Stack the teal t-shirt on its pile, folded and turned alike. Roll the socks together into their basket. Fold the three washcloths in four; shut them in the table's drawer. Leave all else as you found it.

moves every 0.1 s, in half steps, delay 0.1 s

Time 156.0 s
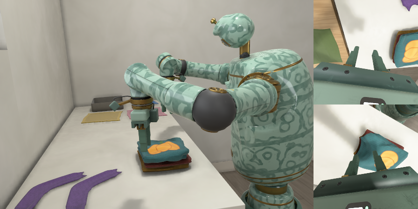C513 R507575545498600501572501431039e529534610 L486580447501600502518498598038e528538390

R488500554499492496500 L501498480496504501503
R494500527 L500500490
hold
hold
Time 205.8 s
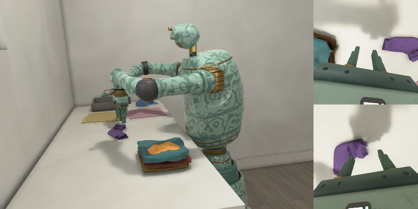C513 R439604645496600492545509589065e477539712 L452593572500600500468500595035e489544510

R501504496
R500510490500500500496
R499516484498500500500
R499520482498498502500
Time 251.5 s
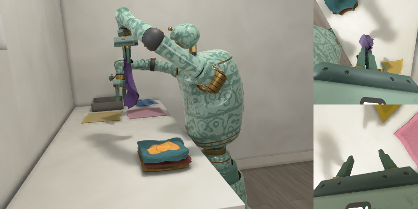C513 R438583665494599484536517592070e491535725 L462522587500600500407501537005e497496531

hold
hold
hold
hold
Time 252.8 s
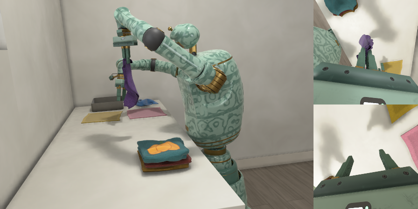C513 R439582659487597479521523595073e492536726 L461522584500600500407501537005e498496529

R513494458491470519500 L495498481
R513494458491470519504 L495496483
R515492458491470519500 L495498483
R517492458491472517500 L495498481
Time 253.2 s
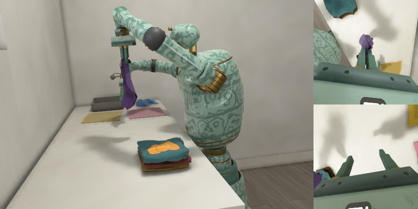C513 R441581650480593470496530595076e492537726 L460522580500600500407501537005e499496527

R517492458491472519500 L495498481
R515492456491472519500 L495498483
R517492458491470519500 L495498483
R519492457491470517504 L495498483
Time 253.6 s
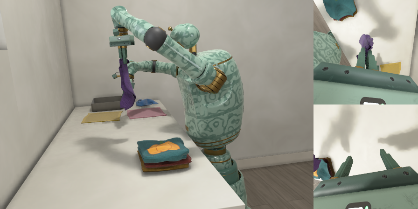C513 R444579641474588460472533590077e492538727 L458522576500600500407501537005e499496525

R519490458491472517500 L495498481
R519490458491474519500 L495498483
R519490457489478520500 L495498483
R519490457489480520503 L497498483
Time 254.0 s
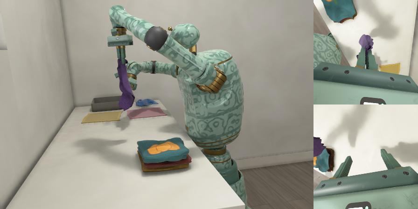C513 R448578632473582449450533580081e491540726 L457521573500600500407500537005e500496523

R521490457489482518500 L497498481
R523490457487482518500e496502497 L495500483
R523488457487482520500 L495500483
R523488459487484520503 L495500483
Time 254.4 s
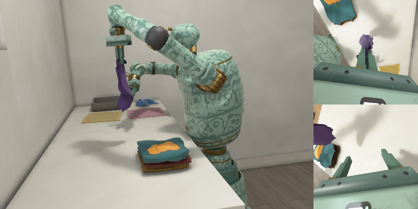C513 R452576623469573439435531569084e490541725 L456521569500600500407500537005e501496521

R525488457487482520500 L495498483
R527488458487482518500 L495498483
R527488458487482518500 L497498483
R529488458487484520503 L497500483
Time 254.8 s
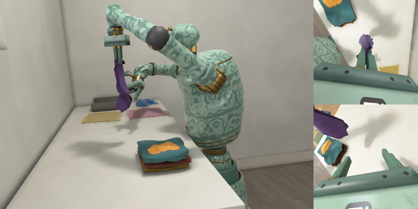C513 R457573614468562429422526558087e488543724 L454521565500600500407500536005e502496519

R529486458489484520500 L495500483
R529488460489484518500 L494498485
R524490467490486515500 L496498487
R518492477492490511500 L497498491
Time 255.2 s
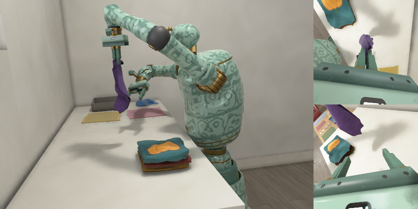C513 R463571605469551420413518546090e485546721 L453521562500600500407500537005e502496518

hold
R503498496500498502500
L502500500
hold
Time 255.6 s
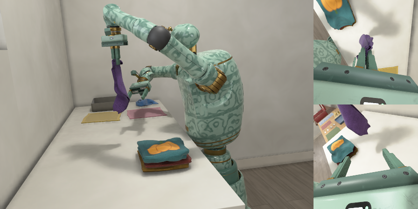C513 R465570602470547417410515541090e484548719 L452521561500600500407500536005e503496518

hold
hold
hold
hold
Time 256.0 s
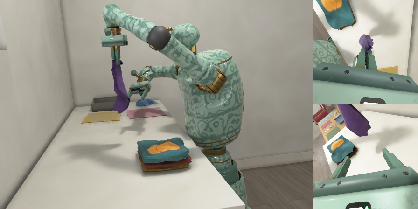C513 R465570602470547417410515541090e484548719 L452521561500600499407500537005e503496518

hold
hold
hold
hold
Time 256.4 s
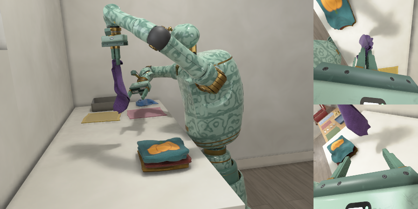C513 R465570602470547417410515541090e484548719 L452521561500600500407500536005e503496518

hold
L502498502500506500500
L499500504500514500500
L499500504500520500500
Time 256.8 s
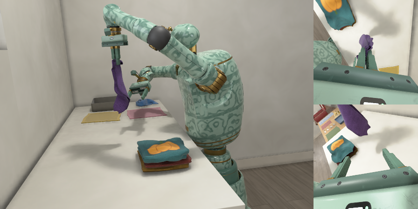C513 R465570602470547417410515541090e484548719 L452521561500600500408500540005e503496518

L499500506500526500500
L499500508500528500500
L497500508500528500500
L497500508500528500500
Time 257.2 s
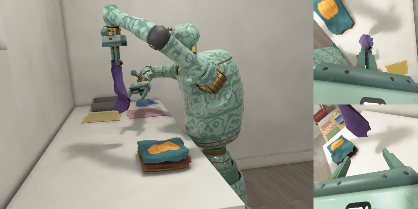C513 R465570602470547417410515541090e484548719 L452522562500600499417500556005e502495519

L497500506500530500500
L499500506500530500500
L499500506500528500500
L499500508500528500500
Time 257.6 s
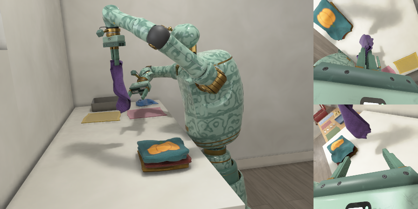C513 R465570602470547417410515541090e484548719 L451522564500600499431500573005e502495520

L497500508500530500500
L497502508500530500500
L499502506500528500500
L499500506500528500500
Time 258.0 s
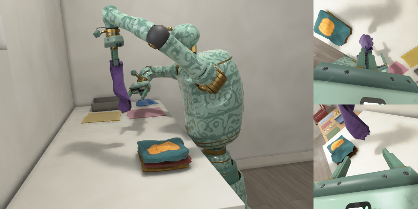C513 R465570602470547417410515541090e484547719 L450522565500600499448500585005e502494522

L499500506502530500500
L497500508502530500500
L497502506500528500500
L497502506500528500500
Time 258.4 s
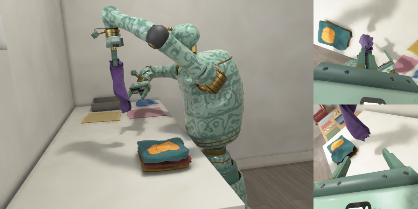C513 R465570602470547417410515541090e484548719 L449523567500600500467500594005e502494523

L499500508500530500500
L499500508500530500500
L499500508500530500500
L499500506500528500500
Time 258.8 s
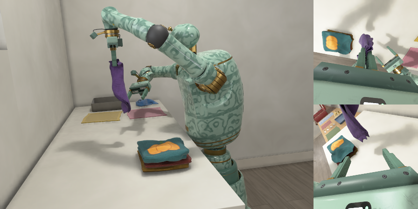C513 R465570602470547417410515541090e484547719 L449523568500600500488500599005e501494525

L499500506500528500500
L499502506500528500500
L499502506500528500500
L499502506500530500500
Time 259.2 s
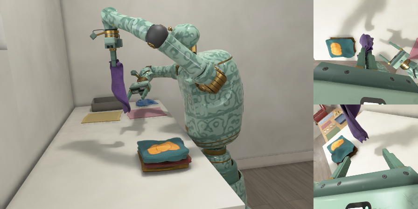C513 R465570602470547417410515541090e484547719 L448524569500600500509500600005e501494526

L497500506500530500500
L497500508500528500500
L499500508500528500500
L499502506500530500500
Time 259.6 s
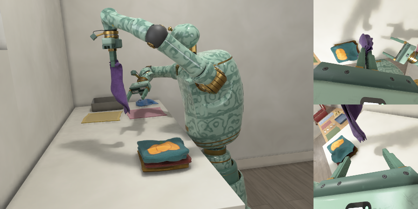C513 R465570602470547417410515541090e484547719 L447524571500600500530500595005e501494527

L499502506500530500500
L499502506500528500500
L499500506500528500500
L499500506500530500500
